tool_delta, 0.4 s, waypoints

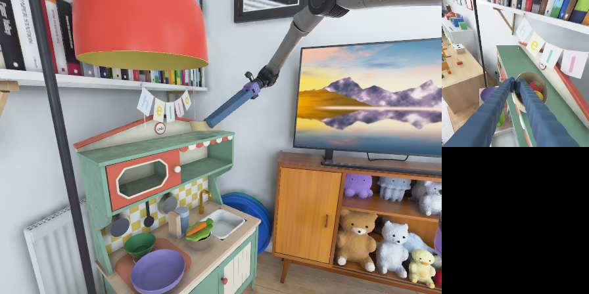R -50 123 1005, -74 55 -38, -47 -2 88, 4. Camera 1209, 0 24 97, 100 1 0

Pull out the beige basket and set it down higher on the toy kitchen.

R482523526502498485496
